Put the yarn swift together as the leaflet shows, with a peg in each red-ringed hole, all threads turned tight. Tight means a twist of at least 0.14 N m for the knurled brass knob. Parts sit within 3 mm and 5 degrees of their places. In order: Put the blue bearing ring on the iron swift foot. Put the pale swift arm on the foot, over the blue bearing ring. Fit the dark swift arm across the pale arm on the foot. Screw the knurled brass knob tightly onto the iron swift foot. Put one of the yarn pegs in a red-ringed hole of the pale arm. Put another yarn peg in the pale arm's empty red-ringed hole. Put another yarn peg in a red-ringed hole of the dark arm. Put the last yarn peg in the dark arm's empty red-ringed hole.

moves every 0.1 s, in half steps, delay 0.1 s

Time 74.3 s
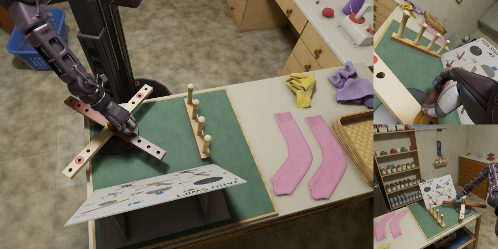C559 R455680357500600500593500463044t516513604i520570605m505569605r492534553l482533550e402587396

R495498484500480500500t496500500
R484498489500480500500t497498500i499500500r500500502
R480500497500482500500t498496500
R476500505500482500500t498493500
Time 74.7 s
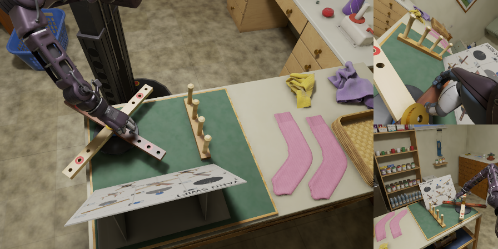C559 R453680354500600500597500476041t513517604i520570605m505569605r492533555l482533550e402590396

R473502515500482500500t499491501
R475502525500482500500t501488501e478508511
R483500533500482500500t504487501e480506511
R495500538500482500500t508488500
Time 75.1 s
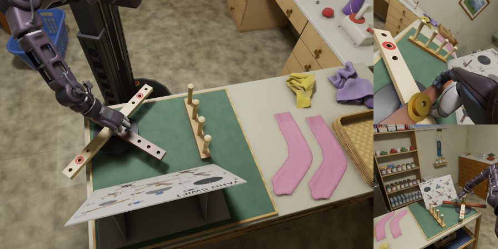C559 R448680356500600500599500488049t504508604i520570605m505569605r492533556l482533550e398591397

R508498540500484500500t512494500
R519498535500484500500t512500501
R527498527502482500500t510504501
R529500515502482500500t505507500
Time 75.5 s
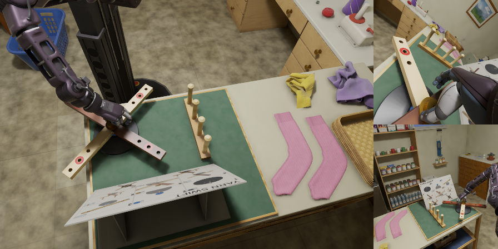C559 R450680363501600500600499500057t517500604i520570605m505569605r492533556l482533550e398590398

R530502505500482500500t501508500
R526502497500482500500t499507500
R520500491500482500500t497506500
R511500484500482500500t496504500
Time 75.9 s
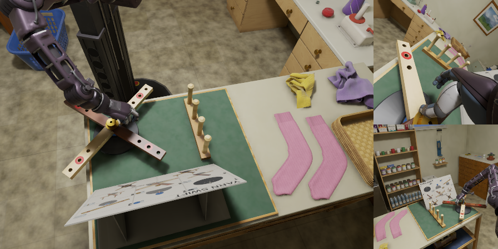C559 R455680363500600500599500512049t520509604i520570605m505569605r492533556l482533550e402592395

R503500480500482500500t494503500
R495500480500482500500t493500500
R485500483498482500500t491498500
R476500491498482500500t492495500
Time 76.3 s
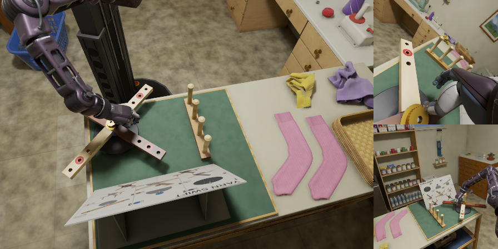C559 R454680359501600500597499525041t515516604i520570605m505569605r492533556l482533550e404594393

R470500501500482500500t494492500
R470500511500482500500t497490500
R471500519500482500500t501489501
R479500529500482500500t505490501
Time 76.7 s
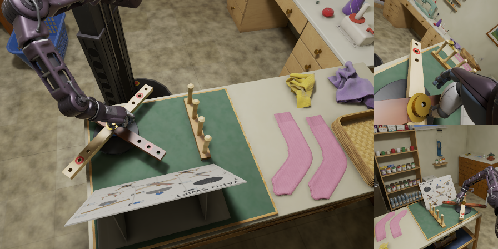C559 R449681359501600500593499537047t503510603i520570605m505569605r492533556l482533550e402595393

R487500535500482500500t508494501
R499500538500484500500t512499501
R509498536502484502500t513505502
R521498533502482500500t512509501
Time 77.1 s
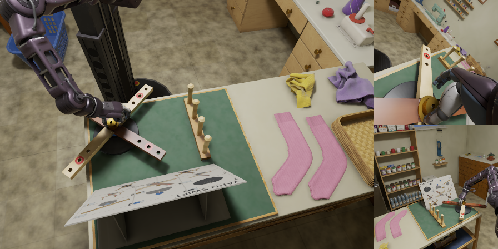C559 R447681365500600500588500547060t512498604i520570605m505569605r492533556l482533550e401593394

R527500523500482500500t506512501
R530500511500482500500t502514500
R528500501500482500500t499512500
R520500491500482500500t497508500
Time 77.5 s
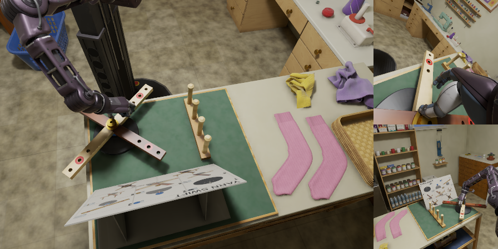C559 R452680368500600500581500558047t519511604i520570605m505569605r492533556l482533550e404594392

R513500484500482500500t495501500
R503500482500482500500t494497500
R495500482500482500500t493494500e510524488
R485500483500482500500t495493500
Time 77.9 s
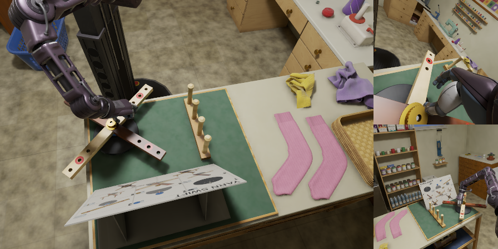C559 R453680364501600500574499568042t514515604i520570605m505569605r492533556l482533550e407598390

R474500487500482500500t496492500
R470502495500482500500t499490500
R468502505500482500500t502490500
R472500511500488502500t505492500
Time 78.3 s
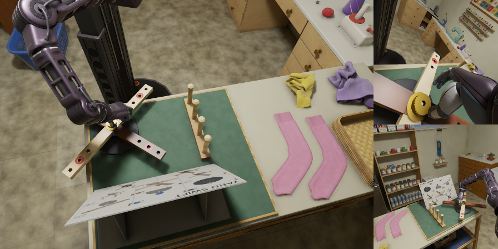C559 R448681362501600500564499577049t505508604i520570605m505569605r492533556l482533550e408599389

R482498509500494502500t508495501
R494498508t510500501
Rt510503501
Rt508506501
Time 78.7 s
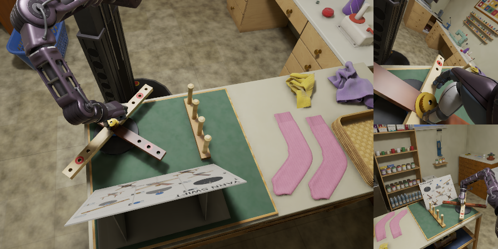C559 R446681363500600500562500579057t511501604i520570605m505569605r492533556l482533550e407599390

Rt507508500
Rt505510500
Rt505511500
Rt504512500
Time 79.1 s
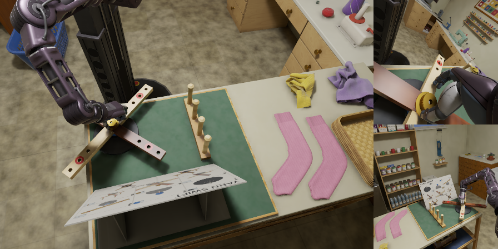C559 R446681362500600500562500578055t514502604i520570605m505569605r492533556l482533550e407599390

Rt503513500
Rt502514500
Rt502515500
R502498512t502516500
R499498520t502517500
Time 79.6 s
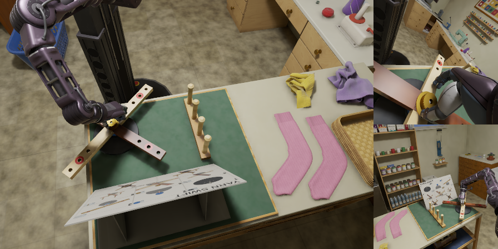C559 R445681362500600500562500578054t514503604i520570605m505569605r492533556l482533550e407599390

R497498530t502518499
R503498534t501519499
R513498535t499520499
R523498529
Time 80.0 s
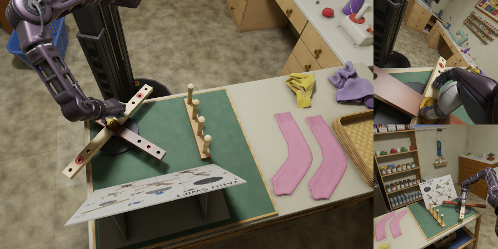C559 R444681367500600500562500578046t519512604i520570605m505569605r492533556l482533550e405596391

R527500517t495508499
R528502507t497494500
R526502499t498488501
R522500491t499488501
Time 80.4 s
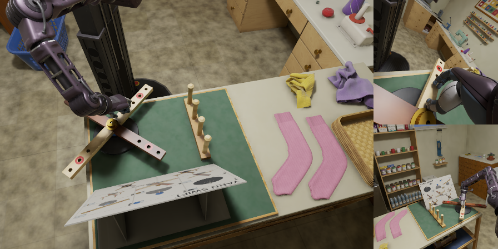C559 R449681370500600500562500578038t513519604i520570605m505569605r492533556l482533550e406596391

R519498483
R509498476t500496500
R499500474t499495500
R487500475t499493500
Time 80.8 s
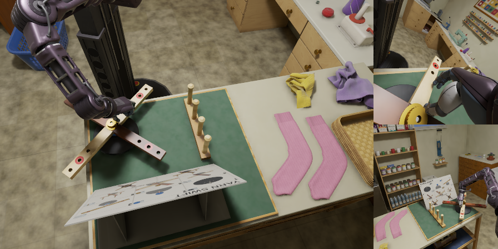C559 R452681366500600500562500578043t513514604i520570605m505569605r492533556l482533550e409599389

R477500481t499492500
R470500491t501491500
R470500503t503491500
R471500515t507492500
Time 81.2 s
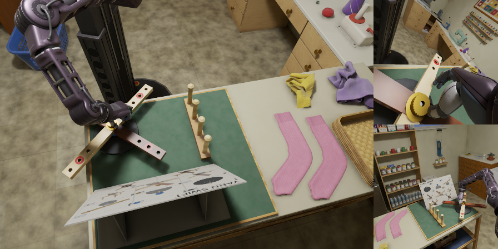C559 R449681362500600500562500579048t506509604i520570605m505569605r492533556l482533550e409599389

R477498525t510496501
R487498532t511501501
R499498536t512506501
R513498535t508510500
